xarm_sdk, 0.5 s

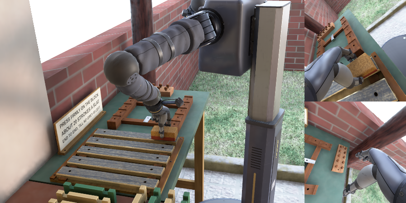R 408 -251 285, 0 0 -100, 100 0 0, 96, tips 15 -12 123, 21 106 124, 4 106 125, -13 107 122, -28 104 102. L 225 204 48, 0 0 -100, -28 96 0, 48, tips 15 -15 124, 24 -78 125, 5 -78 125, -10 -43 56, -22 -42 51. Base. Camera -423 1211 691, 52 -76 -39, -83 -55 -5
right.set_servo_cartesian([408.3, -251.3, 284.8, -180.0, 0.0, 89.9])
right.set_gripper_position(850)
right.move_thumb(14.9, -12.1, 123.1)
right.move_index(21.1, 105.7, 124.2)
right.move_middle(3.9, 106.3, 125.3)
right.move_ring(-12.5, 106.7, 121.6)
right.move_little(-28.2, 104.4, 102.2)
left.set_servo_cartesian([224.7, 203.8, 48.3, 179.8, 0.2, -163.7])
left.set_gripper_position(423)
left.move_thumb(15.1, -14.9, 124.4)
left.move_index(23.5, -77.7, 125.2)
left.move_middle(5.3, -77.5, 125.3)
left.move_ring(-9.9, -43.3, 55.7)
left.move_little(-21.8, -42.0, 50.8)
base.move(0.0, 0.0, 0.0)

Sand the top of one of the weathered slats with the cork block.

right.set_servo_cartesian([408.5, -251.5, 284.8, -180.0, 0.0, 89.9])
left.set_servo_cartesian([224.3, 203.8, 39.3, 179.8, 0.2, -163.7])
left.set_gripper_position(292)
left.move_thumb(19.4, -58.9, 109.3)
left.move_index(21.7, -55.1, 120.1)
left.move_middle(5.0, -54.8, 117.4)
left.move_ring(-10.0, -42.7, 55.9)
left.move_little(-21.4, -41.6, 51.2)
